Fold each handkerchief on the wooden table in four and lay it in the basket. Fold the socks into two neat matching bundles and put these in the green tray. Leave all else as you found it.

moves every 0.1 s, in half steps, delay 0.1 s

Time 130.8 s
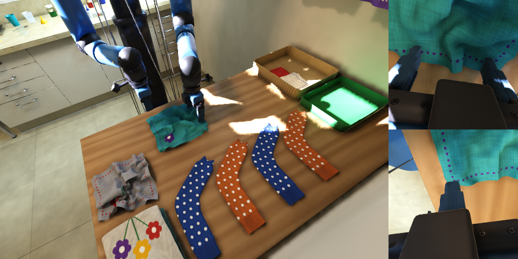C550 R440635391500600500546500411000e380583444 L488646393500600500452500588094e480582472

R496512499500502500500 L504466489500500500460
R496512499 L506478481500502500460
R498514499 L509484467500502500460
R498514499 L512488460500502500460
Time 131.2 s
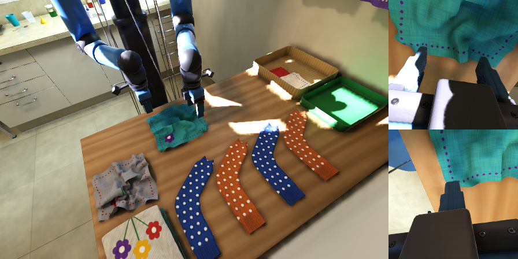C550 R439638391500600500546500411000e380583444 L489640390500600500453500588070e481581470

R496514499 L513490448500502500460
R496512499 L515492442500502500460
R498510499500502500500 L513494449500502500460
R498506499 L509498461500502500500
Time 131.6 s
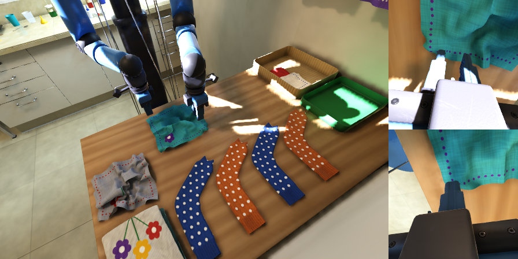C550 R438641390500600500545500411000e380583444 L493638378500600500454500589018e482578459

L505500479
hold
R499500502
hold
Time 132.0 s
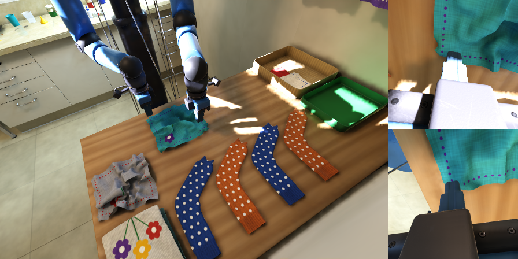C550 R438641390500600500545500411000e379583444 L493638374500600500455500589000e483576453

R500502500 L500500500
R496506499 L509508497
R492512497 L519516494
R492518497 L523522493
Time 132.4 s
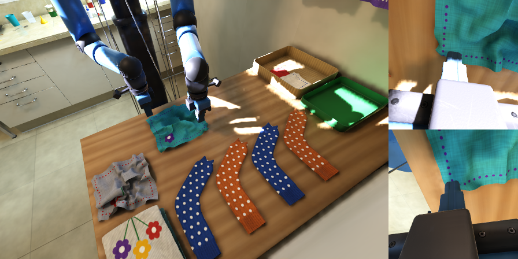C550 R437643390500600500545500411000e379583445 L495639374500600500455500589000e484576453

R494522498 L523528495
R496524499 L518534498
R497524501 L511534499
R500520500 L506530500
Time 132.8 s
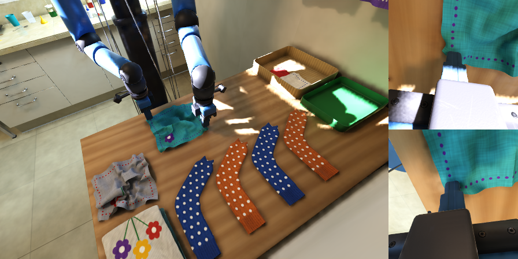C550 R436648390500600500545500411000e379583445 L499646373500600500455500589000e485575451

R500516500 L503526499
L500514500
hold
hold
